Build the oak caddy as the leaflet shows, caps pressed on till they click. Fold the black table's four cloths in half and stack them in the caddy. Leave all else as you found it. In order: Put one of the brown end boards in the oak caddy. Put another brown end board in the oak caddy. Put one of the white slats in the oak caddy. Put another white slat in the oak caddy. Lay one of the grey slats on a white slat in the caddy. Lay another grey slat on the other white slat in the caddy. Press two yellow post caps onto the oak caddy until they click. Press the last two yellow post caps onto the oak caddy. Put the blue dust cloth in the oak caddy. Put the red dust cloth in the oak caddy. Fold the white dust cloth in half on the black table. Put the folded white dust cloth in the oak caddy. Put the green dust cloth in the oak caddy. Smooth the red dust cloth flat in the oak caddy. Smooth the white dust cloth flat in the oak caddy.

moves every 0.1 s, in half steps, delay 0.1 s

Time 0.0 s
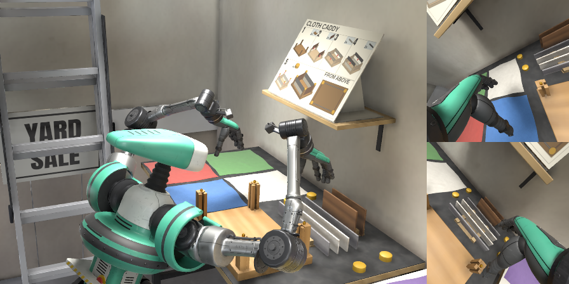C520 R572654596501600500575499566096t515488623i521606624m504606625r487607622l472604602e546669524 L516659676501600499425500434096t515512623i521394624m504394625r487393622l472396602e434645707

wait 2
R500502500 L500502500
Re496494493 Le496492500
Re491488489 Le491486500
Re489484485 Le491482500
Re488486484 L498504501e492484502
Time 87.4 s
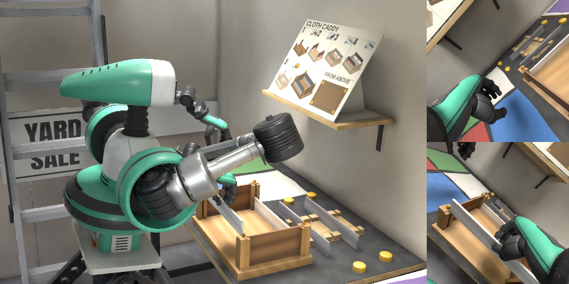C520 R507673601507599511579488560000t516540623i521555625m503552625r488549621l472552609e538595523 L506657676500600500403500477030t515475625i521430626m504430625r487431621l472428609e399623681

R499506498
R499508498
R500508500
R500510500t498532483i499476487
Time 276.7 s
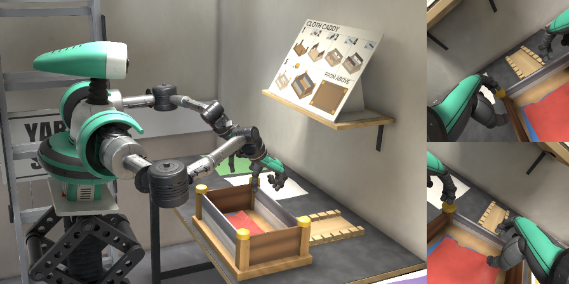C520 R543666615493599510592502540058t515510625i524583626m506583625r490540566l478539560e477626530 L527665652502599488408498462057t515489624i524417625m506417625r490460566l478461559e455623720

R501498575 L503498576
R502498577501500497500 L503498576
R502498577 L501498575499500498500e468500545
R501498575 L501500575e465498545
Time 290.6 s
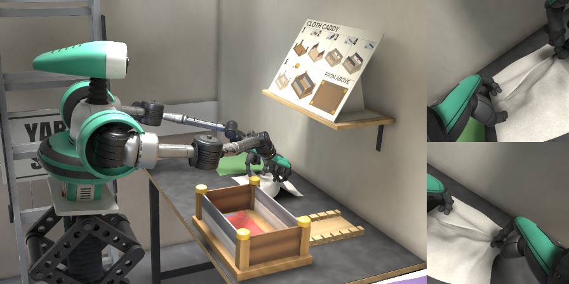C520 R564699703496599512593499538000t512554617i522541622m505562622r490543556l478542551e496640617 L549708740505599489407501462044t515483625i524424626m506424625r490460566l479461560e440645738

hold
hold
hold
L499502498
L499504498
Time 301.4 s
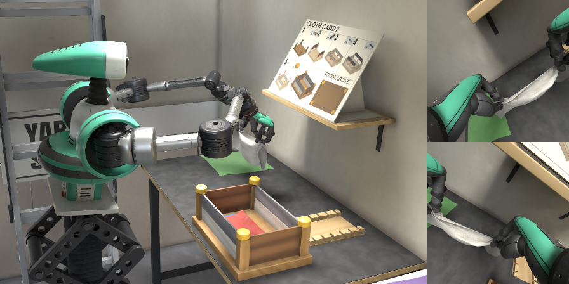C520 R543654693496599512593499538000t512554617i522541622m505562622r490543556l478542551e504620595 L528654730505599489407501462000t512461625i522450625m506445624r490456555l478458550e424625753

R466466471 L467464470
R470470462 L471470464
R474478457499498503500 L474478457t504477491i495510496
R480486452 L479484450
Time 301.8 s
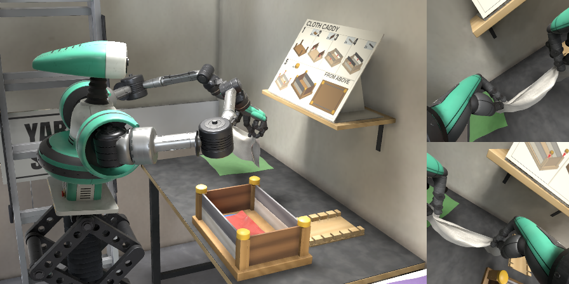C520 R536648686496599512593499538000t512554617i522541622m505562622r490543556l478542551e504617588 L521647723505599489407500462000t513461625i526453625m506444624r490456555l478458550e421622755

R484490447 L484490447499500503500
R488494445 L488494445e516488491
R489496444499498503500 L488496442e517488490
R489496444 L488496442498500501500e517494490
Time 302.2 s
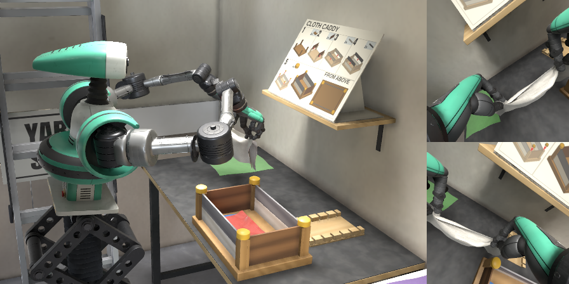C520 R532646674495599511592500538000t512554617i522541622m505562622r490543556l478542551e503617577 L517645711504599489407499462000t512461625i524451625m506444624r490456555l478458550e423621753

R489496444 L489496444e520492487
R488496445498500501500 L489494444
R488496445 L488496445
R489498444497498504500 L487498443499500503500
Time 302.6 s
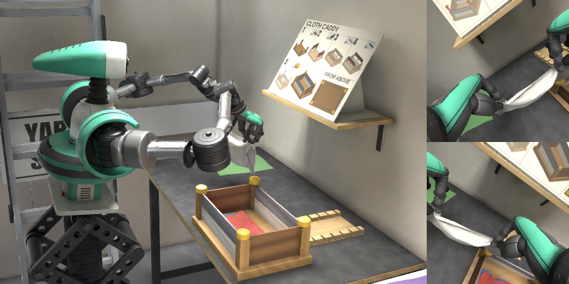C520 R530645662494599511592501539000t512554617i522541622m505562622r490543556l478542551e500618565 L515644699503599488407499462000t512461625i524451625m506444624r490456555l478458550e428619751

R490498446 L489496444
R490498446 L489496444
R489496444 L489496444
R489496444499498503500 L489496444
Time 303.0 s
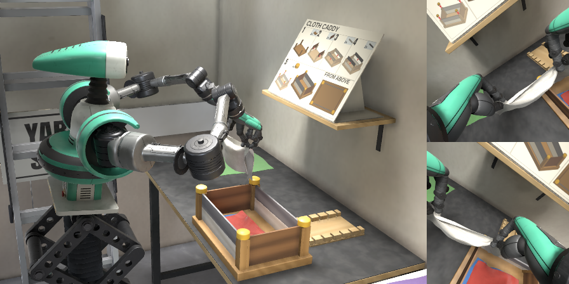C520 R528645650493599510592502540000t512554617i522541622m505562622r490543556l478542551e496619554 L512644687502599488408498462000t512461625i524451625m506444624r490456555l478458550e433618747

R492496445 L491496443499500503500
R497498445 L496498443e529484470
R498500444499500503500 L498500444
R503500443 L503500443498500501500
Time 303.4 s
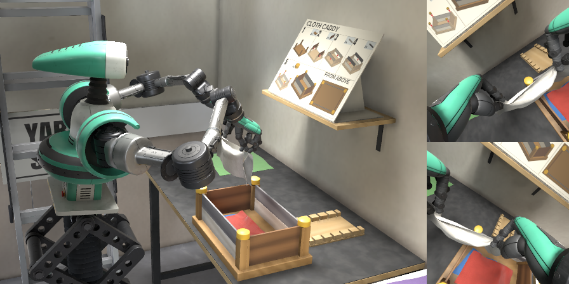C520 R527645637492599510591504540000t512554617i522541622m505562622r490543556l478542551e490620544 L511643674501599488408496462000t512461625i524451625m506444624r490456555l478458550e440615741

R505498444499500503500 L505500444
R505500444 L505500444499500503500
R507502443497498504500 L507500443
R507502443 L508500445498502501500
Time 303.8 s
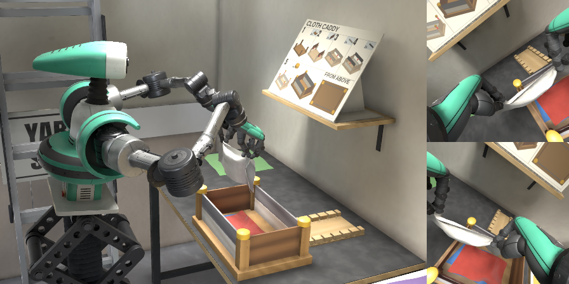C520 R528645625490599509591505540000t512554617i522541622m505562622r490543556l478542551e482622535 L512644662499599487408494462000t512461625i524451625m506444624r490456555l478458550e447614732

R510500444 L508502445498502501500
R508500445499500503500 L508502445499500503500e523490455
R507500443 L508500445
R507502443 L507500443498500501500
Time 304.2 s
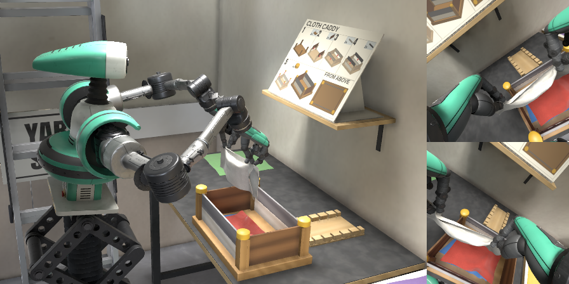C520 R530645613488599508591507541000t512554617i522541622m505562622r490543556l478542551e474622528 L514644650497599487408493463000t512461625i524451625m506444624r490456555l478458550e452613722

R508502445499500503500 L507502443
R508502445497500504500 L508502445498500501500
R508502445 L508504445499500503500e514492451
R506508446497500504500 L506508446497500504500e511484450
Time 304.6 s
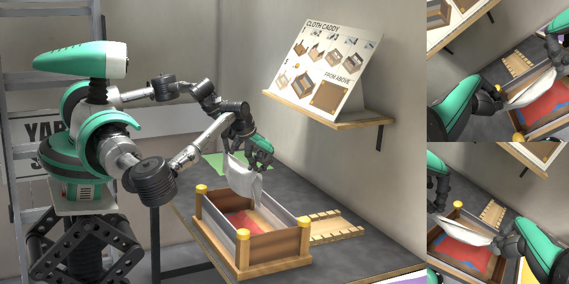C520 R532646600486599507591509541000t512554617i522541622m505562622r490543556l478542551e467623523 L516645637496599486408491463000t512461625i524451625m506444624r490456555l478458550e457612712

R501516449498500505500 L502516451497500504500e505482460
R496530461498500508500 L496530461497502506500e501486474
R492542473494500510500 L491540475494502510500e503496485
R489544485494500510500 L489542488494500510500t505473489i496513494m499508496e503506496
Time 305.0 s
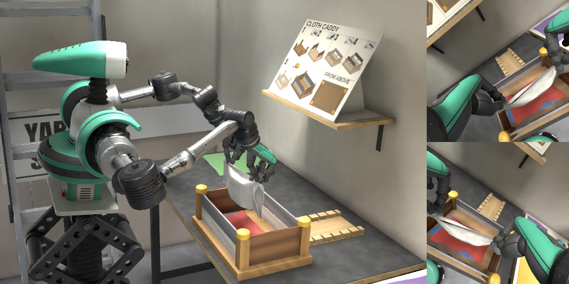C520 R532651590482598506590514541000t512554617i522541622m505562622r490543556l478542551e461623520 L516650627491598484408486464000t512461625i524451625m506444624r490456555l478458550e458609703

R490536494496500509500 L491538496495498507500t505475490i496512495e503510501
R493524499 L494524497498500505500t504477491i495510496m500507497e501510502
R495516498499500503500 L495516498i494509496
R497508499 L496506500498500501500
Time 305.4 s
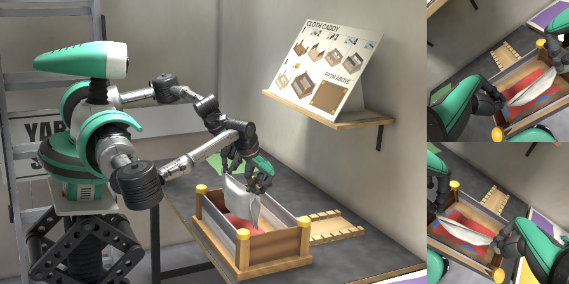C520 R530658589476597503589520540000t512554617i522541622m505562622r490543556l478542551e459623519 L514657626486597481409480464000t512461625i524452625m506444624r490456555l478458550e459610702

R498502501 L498502501498500501500i497511495
hold
R500498500
Li495507497
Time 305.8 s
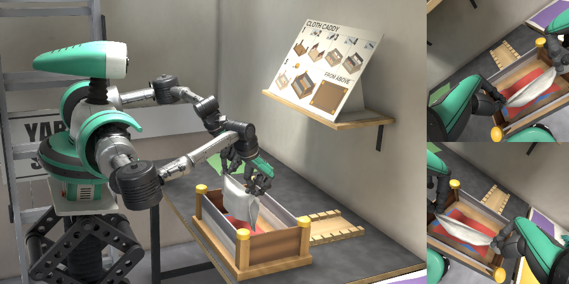C520 R529658589476597503589521540000t512554617i522541622m505562622r490543556l478542551e459623519 L514657626485597481409479464000t512460625i526454624m507444624r490456555l478458550e459611702

hold
hold
hold
hold
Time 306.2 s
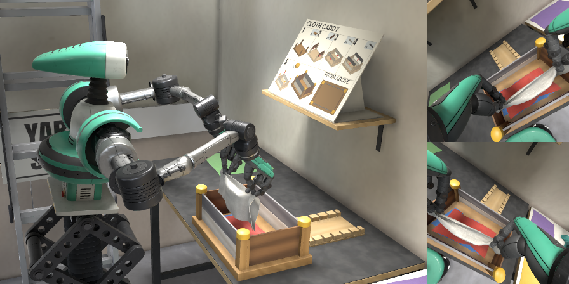C520 R529658589476597503589521540000t512554617i522541622m505562622r490543556l478542551e459623519 L514657626485597481409479464000t511460625i524453625m507444624r490456555l478458550e459611702

Li497510496
hold
hold
hold
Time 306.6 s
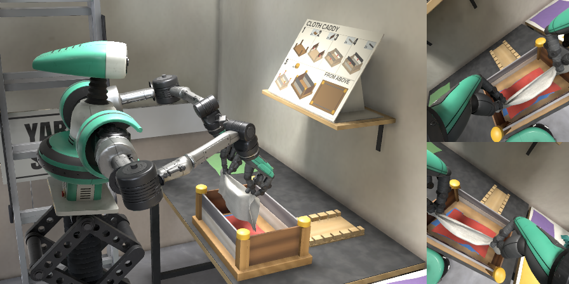C520 R529658589476597503589521540000t512554617i522541622m505562622r490543556l478542551e459623519 L514657626485597481409479464000t511460625i525453625m507444624r490456555l478458550e459611702

Li496508496
hold
hold
Lm499507497
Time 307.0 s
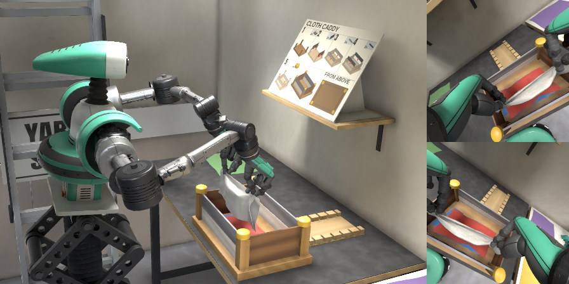C520 R529658589476597503589521540000t512554617i522541622m505562622r490543556l478542551e459623519 L514657626485597481409479464000t511460625i525454624m507444624r490456555l478458550e459611702

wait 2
R497502499498498501500 L497502499i495508497
R496506497 L495508498
R495512498498500501500 L494514497
R494516497 L493516495499502503500t506479492
R493518495499500503500 L490518494
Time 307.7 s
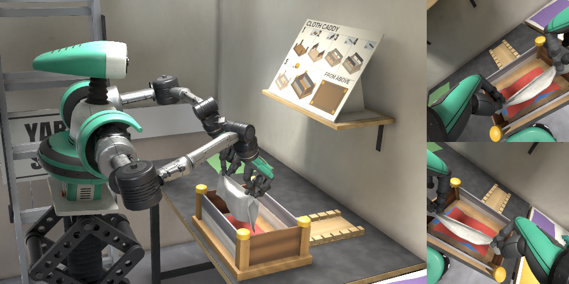C520 R529660588475597502589522541000t512554617i522541622m505562622r490543556l478542551e459623519 L513659625485597481409479464000t511460625i524453625m507444624r490456555l478458550e459612702

R490520494 L488520495
R490520494 L489522497498500501500
R491518496498500501500 L489522497499500503500
R491520496 L488522495499500503500
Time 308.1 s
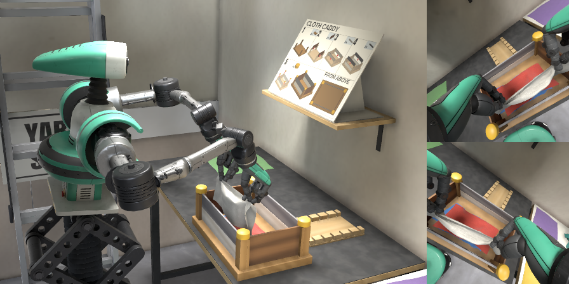C520 R527664587474597502588523541000t512554617i522541622m505562622r490543556l478542551e456623518 L511664624484597480409478465000t511460625i523453625m507444624r490456555l478458550e460614703

R490520494499500503500 L490522494
R490520494 L489522497
R488520495 L486524496
R488520495498500501500 L486524496499500503500
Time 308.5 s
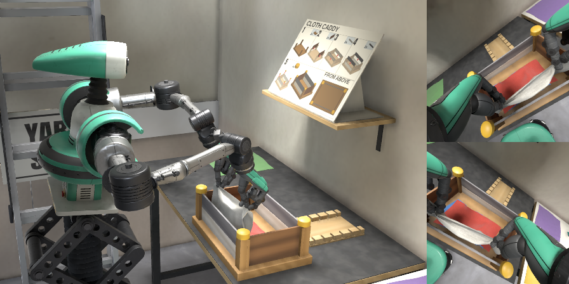C520 R525669586473596501588524541000t512554617i522541622m505562622r490543556l478542551e455623518 L508669623483596480409476465000t511460625i523453625m507444624r490456555l478458550e460617703

R487520493 L488524495
R488520495 L488524495
R488520495501500502500 L488524495e500504500
R491518496e492504498 L489520497
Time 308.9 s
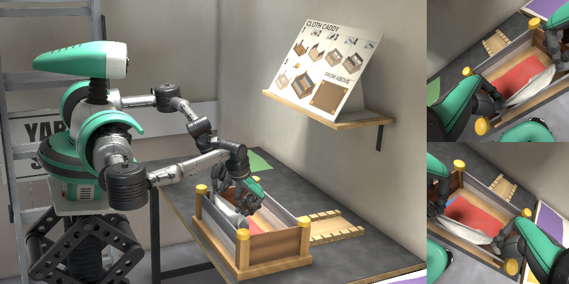C520 R522673585472596500588525541000t512554617i522541622m505562622r490543556l478542551e452623517 L506674622481596479410475465000t511460625i523453625m507444624r490456555l478458550e460620703

R495516498e497508499 L495516498
R502514499 L501514502
R508512502499500498500 L506512503e501518502
R515514506501500497500 L513510507501500497500e501526502
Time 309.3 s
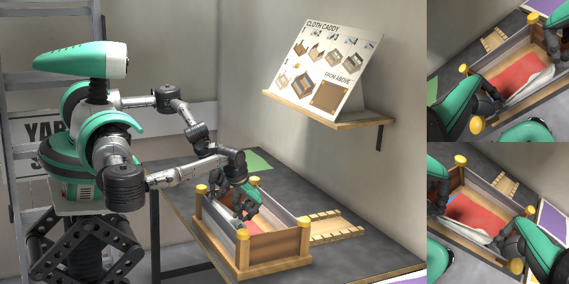C520 R521677585472596501588526541000t512554617i522541622m505562622r490543556l478542551e451624516 L505678621481596480410475465000t511460625i523453625m507444624r490456555l478458550e460620703

R521512509501500497500 L519508510t506477491i497510496m499508497e501520502
R524510510502500495500 L525506511503500496500t506479492m499507497e500510500
R524512510502502495500 L525510511502500495500t506477491m499508497e500506500
R523510508502502495500 L522508511502500495500t506479491i496508496m500507497
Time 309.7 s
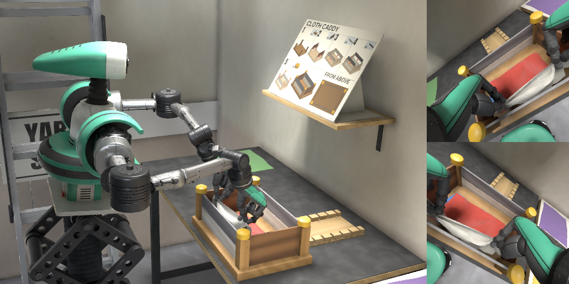C520 R525680587474597501588523541000t512554617i522541622m505562622r490543556l478542551e454624517 L509680623483597480409477465000t511460625i524454624m506444624r490456555l478458550e460625703

R518512508502500495500 L519510510502500495500t506475489i495509496m500509496
R518514508 L518512508t507471487i495511495m499510495
R518514508501500497500 L518512508501498497500t508468484i495514493m499512494e500518500
R520514507503500496500 L517512509503498496500t510464482i496518491m499514493e500524500
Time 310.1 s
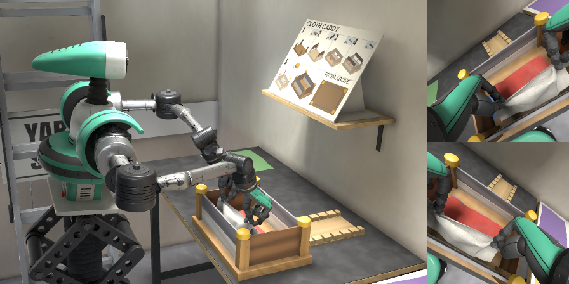C520 R530683588477597503589520541000t512554617i522541622m505562622r490543556l478542551e458625519 L514683625486597481409480464000t510459624i521452625m506444624r490456555l478458550e460626703

R519514505502502495500 L517512509503500496500t511461479i496520490m499516492e500522500
R516516505 L516514507503500496500t510460477i494520489m498517491
R516516507501500497500 L516514507i493518490
R517516506501500497500 L516514507501500497500
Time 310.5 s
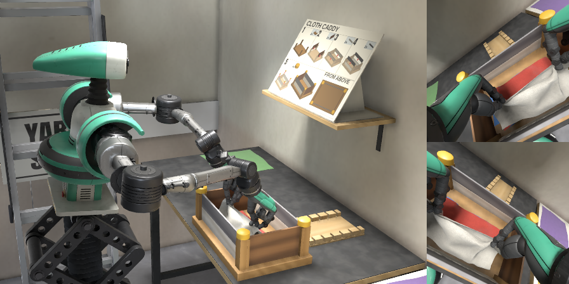C520 R534686590479598504590517541000t512554617i522541622m505562622r490543556l478542551e461626520 L518686627489598483408483464000t510459624i523455624m506444624r490456555l478458550e460630702

R517514506502500495500 L516514507502500495500e497518502
R516514505502502495500 L516514507502500495500e497524499
R516516505502502495500 L517514509i493516491e497522499
R516518507 L516516507500500496500
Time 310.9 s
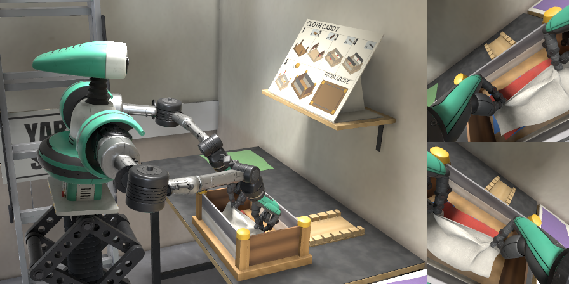C520 R538690592482598505590514540000t512555617i522541622m505560621r490543556l478542551e463626521 L521689629492598484408486463000t511459624i524455624m509443624r490456555l478458550e460633702

R517516509503500496500 L516516505502500495500t508467484i494513494m496514494
R516514507502500495500t503486508i502506503m501504504r500498510l501497509 L516514507t507475489i496509496m496510496r500500499l500500499
R507508505t503488507i502509503m501501503 L508508502501500497500t506480492i497507497m497508497
R501502502
